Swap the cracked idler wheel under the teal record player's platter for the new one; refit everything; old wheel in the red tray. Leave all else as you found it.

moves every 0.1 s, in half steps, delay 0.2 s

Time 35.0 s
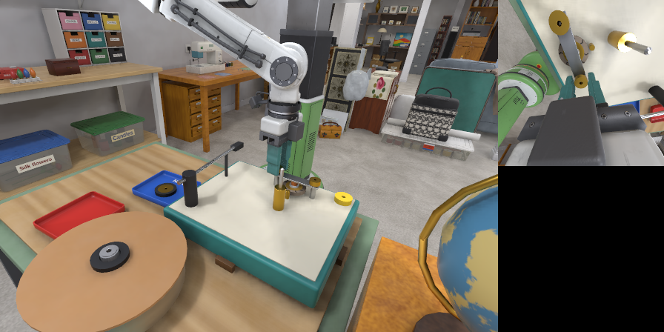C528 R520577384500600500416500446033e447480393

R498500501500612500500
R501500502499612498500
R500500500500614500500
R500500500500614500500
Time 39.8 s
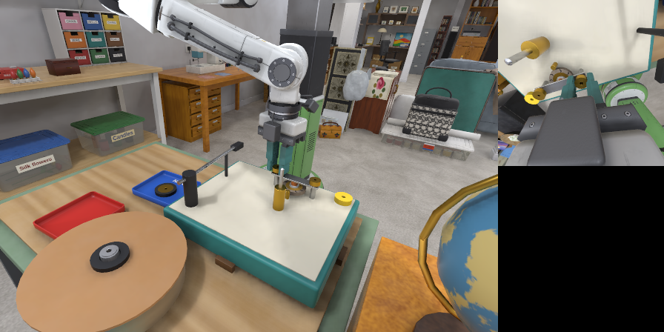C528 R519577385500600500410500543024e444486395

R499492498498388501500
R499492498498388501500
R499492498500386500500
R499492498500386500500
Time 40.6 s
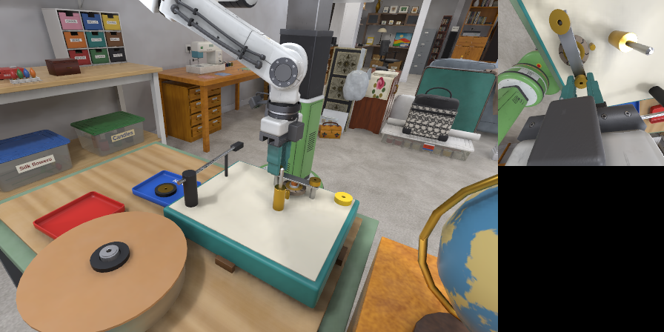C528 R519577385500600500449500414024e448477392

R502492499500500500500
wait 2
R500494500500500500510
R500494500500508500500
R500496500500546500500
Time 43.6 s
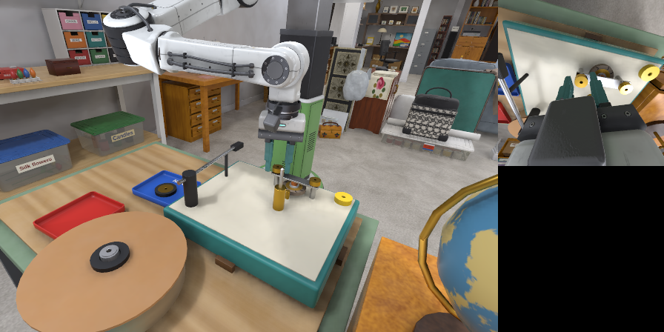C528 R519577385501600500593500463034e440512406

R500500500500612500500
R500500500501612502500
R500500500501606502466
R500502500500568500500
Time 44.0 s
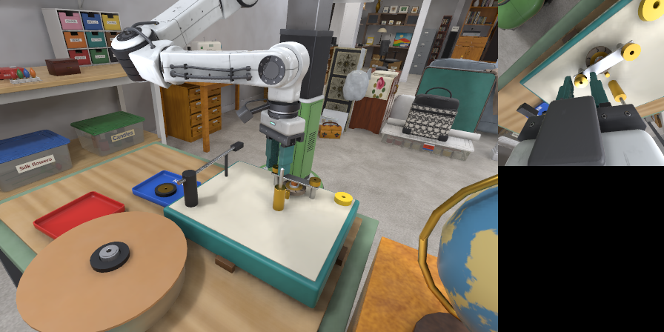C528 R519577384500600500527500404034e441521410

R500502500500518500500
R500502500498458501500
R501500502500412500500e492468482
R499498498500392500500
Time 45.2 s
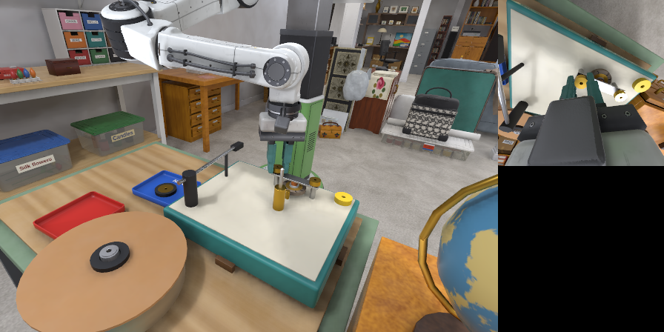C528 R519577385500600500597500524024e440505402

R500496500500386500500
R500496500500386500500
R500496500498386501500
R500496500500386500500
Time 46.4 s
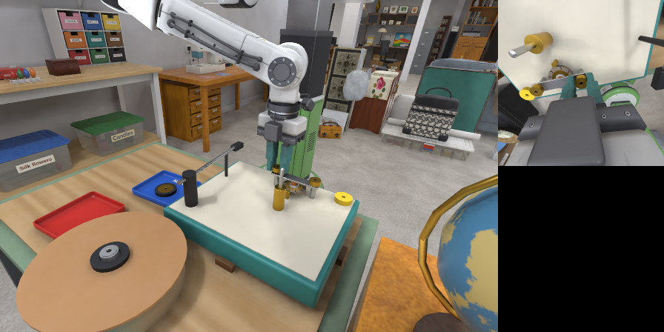C528 R519577385500600500409500542024e445485395

R500492500500386500500
R500492500498386501500
R500492500498386501500
R500492500500388500500
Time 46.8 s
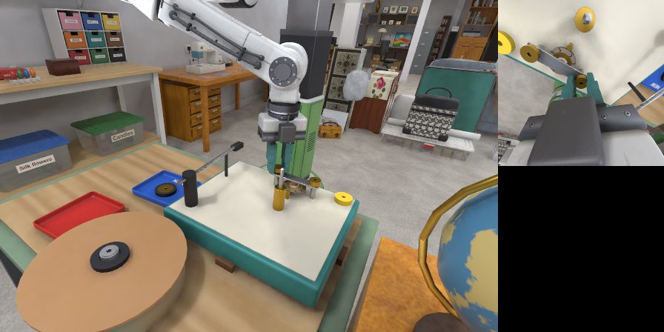C528 R519577385500600500407500462024e446480393

R500492500500396500500
R500492500500432500500
hold
hold
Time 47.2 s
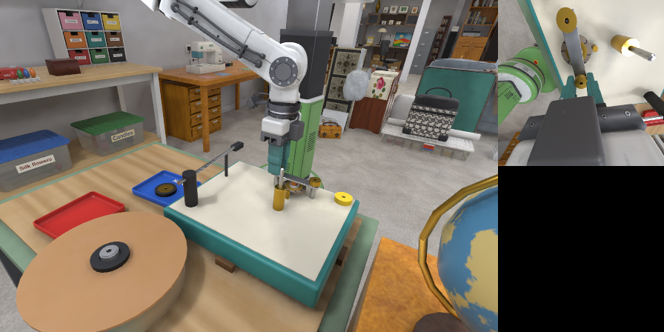C528 R519577385500600500453500412024e448477392

R500492500498500501500
hold
R500492500500500500500
hold
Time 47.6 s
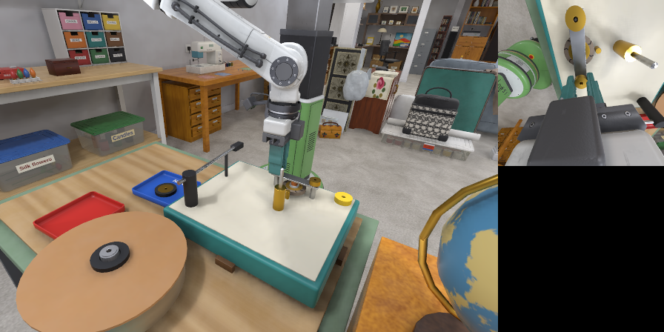C528 R519577385500600500454500411024e448477392

hold
R500494500500500500510
R500496500500508500500
R500496500500546500500
R500498500500586500500
R498500501500608500500e490526507
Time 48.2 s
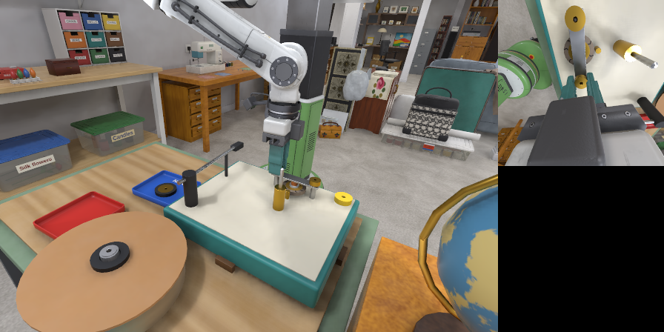C528 R519576384500600500443500418034e448477392

R500500500500612500500
R501500502500614500500
R501502502500614500500
R500498500500614500500
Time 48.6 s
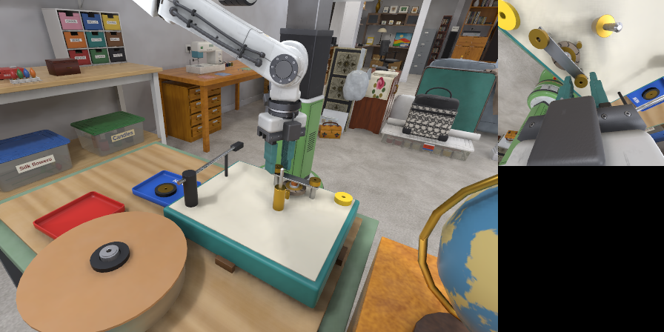C528 R519577384500600500404500473034e446482394

R498500501500612500500
R500500500499612498500
R501500502499614498500
R500498500500614500500
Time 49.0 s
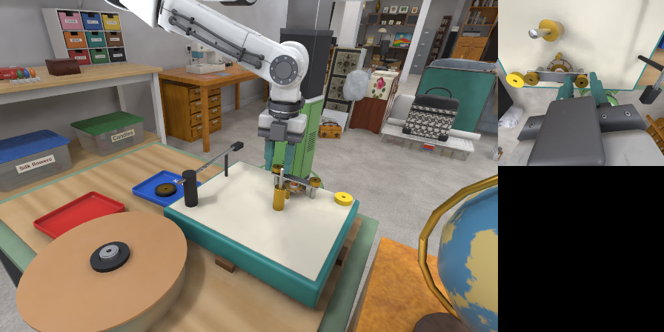C528 R519577384500600500414500552034e444487396

R500498500500612500500
R500500500500612500500
R501500502500614500500
R500500500500614500500
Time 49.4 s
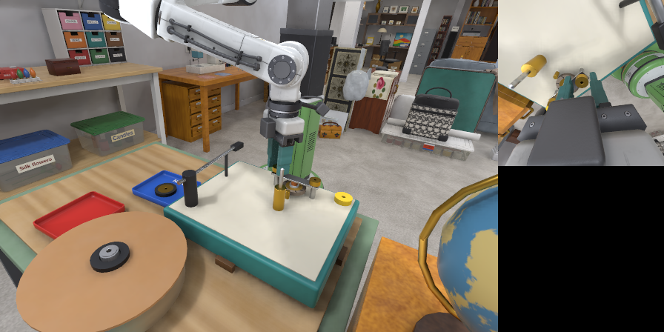C528 R519577384500600500480500598034e442492398

R500500500499614498500
R500498500499612498500
R501498502500612500500
R501500502500614500500
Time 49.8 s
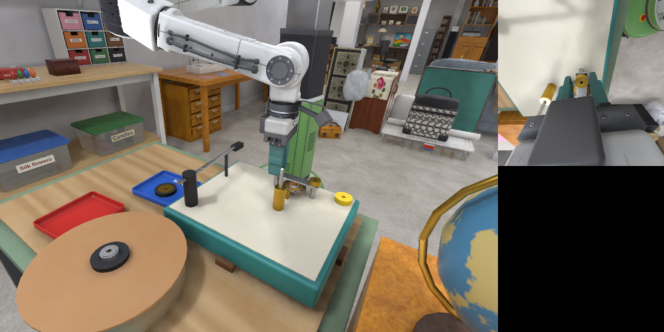C528 R519577384501600500566500575034e440499400

R500500500500606500466
R500500500500568500500
R500502500500518500500
R500502500500458500500
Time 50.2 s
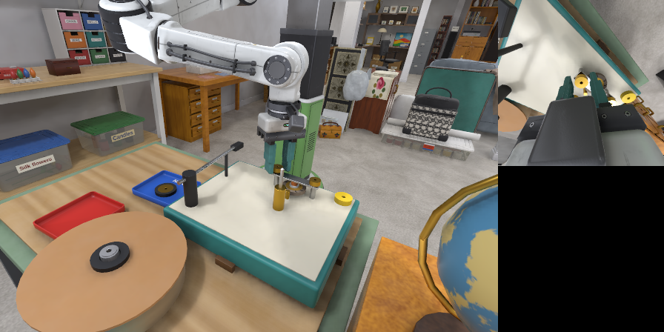C528 R519577385500600500599500516031e440505403

R500500500500412500500
R500500500501390502500
R500500500500388500500e505470484
R500500500498388501500
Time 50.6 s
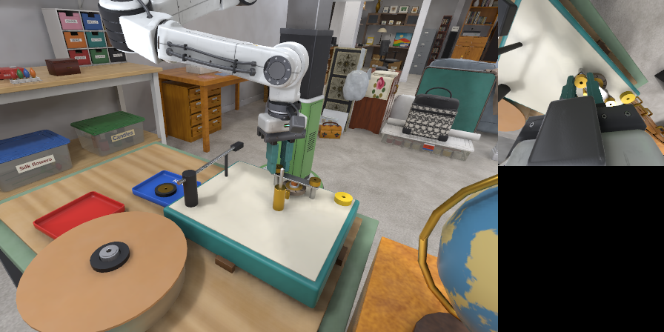C528 R520577384500600500579500561023e441500401

R500498500498386501500
R500498500500386500500
R500498500498386501500
R500498500498386501500
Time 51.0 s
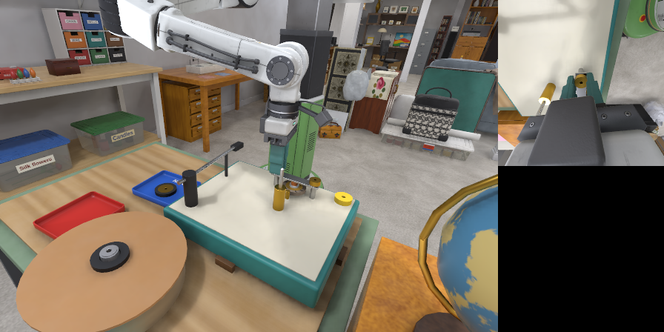C528 R520577385500600500519500598023e442493398

R499498498500386500500
R499496498498388501500
R499496498498388501500
R499496498498386501500e508478493
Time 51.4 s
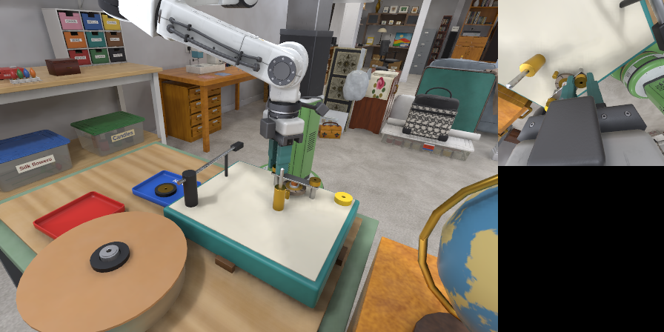C528 R520577385500600500434500575023e444487395

R499496498498386501500
R499496498498386501500
R499496498500386500500
R500496500500388500500
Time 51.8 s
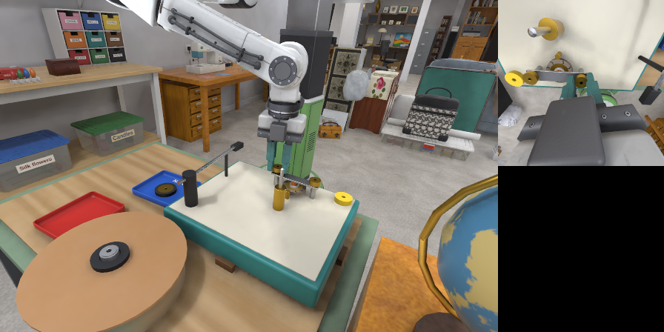C528 R519576385500600500400500502023e445482394

R500498500498388501500
R500498500498386501500
R500498500500394500500
R500498500500432500500
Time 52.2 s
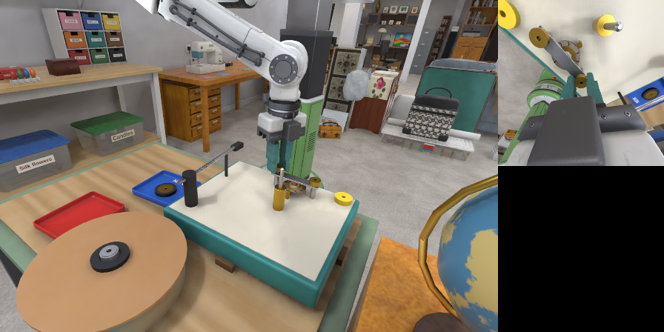C528 R519576385500600500423500436023e447478393

hold
hold
R500498500500500500500
hold
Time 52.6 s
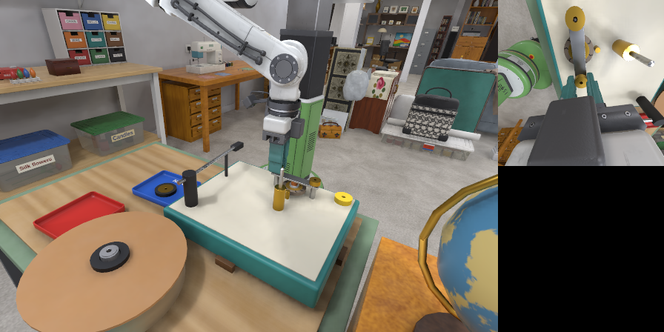C528 R519576384500600500455500411023e448476392

hold
R500488500
R500478500500504500500
R496478499500520500500
R491486497500542500500
R485494492500570500500
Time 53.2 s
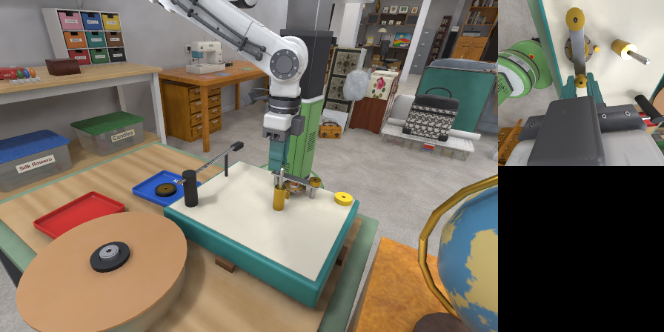C528 R519573384500600500450500414023e447474393

R480500492500592500500
R479504492500604500500
R476504491500608500500
R476508491500610500500
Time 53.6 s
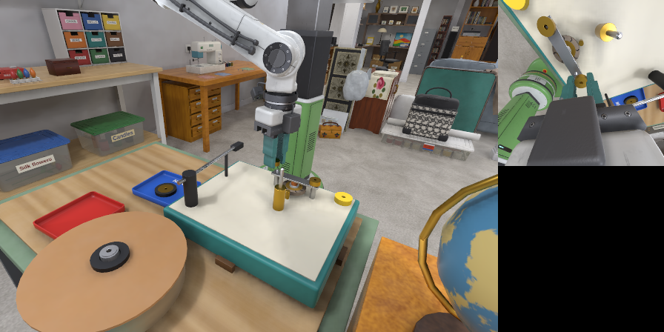C528 R516572383500600500414500450023e443475395

R478512490500610500500
R479518492500608500500e474532517
R479526492500602500500e478536516
R481542493499582498500e487540513
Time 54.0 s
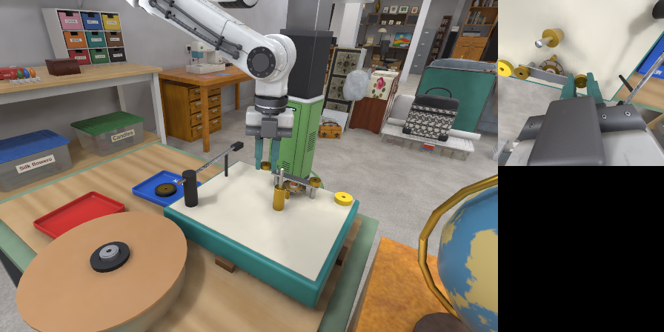C528 R511574381500600500403500526023e438480398

R488552495500558500500e494544508
R493546498500532500500
R498534501500512500517
R500516500
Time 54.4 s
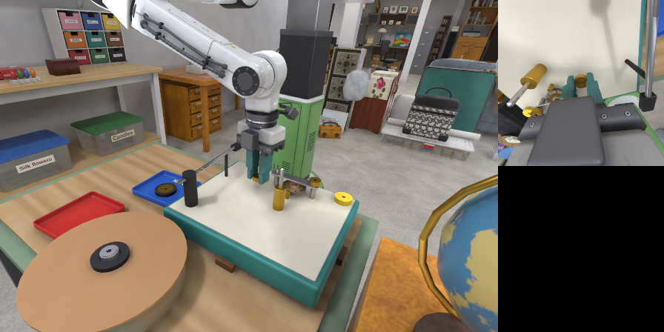C528 R507585380500600500431500573023e437489400

hold
hold
hold
hold
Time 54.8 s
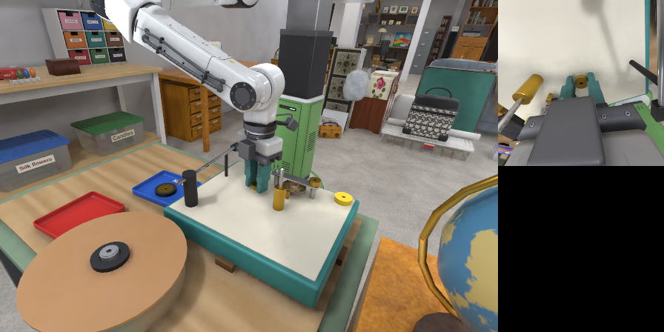C528 R507587380500600500432500573036e437490400

hold
hold
R500484500
R502470499500504500500
R506456498500520500500
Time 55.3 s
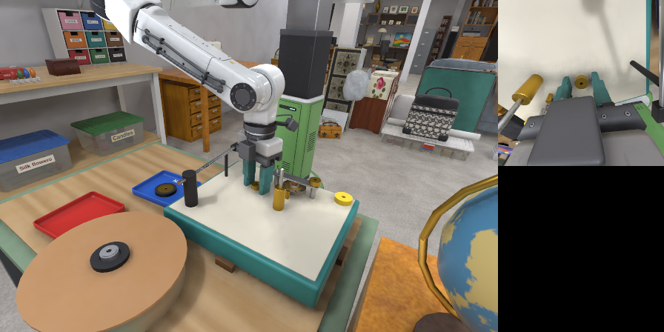C528 R507586380500600500432500573040e437489400

R512452498500544500500
R522456497500572500500
R528466495500594500500
R530476495500604500500
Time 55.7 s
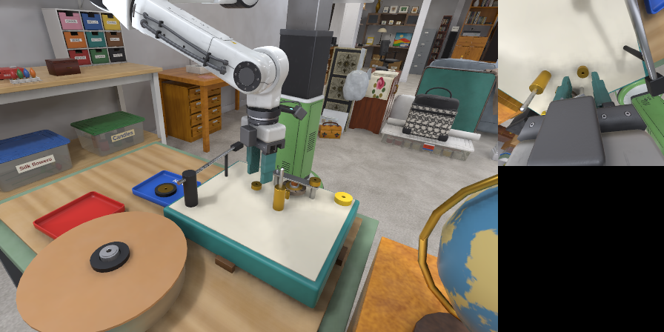C528 R511576379500600500465500594040e437486400

R529482493500608500500
R529486493500610500500
R531490492500610500500
R531492492500608500500
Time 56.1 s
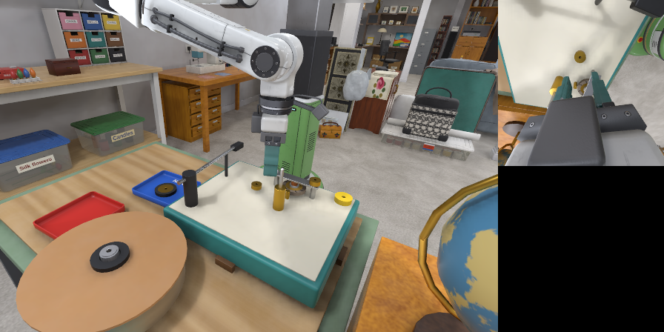C528 R516572378500600500532500595040e440488398

R532494494500608500500
R530494495500610500500
R529494493500610500500
R531496492500610500500
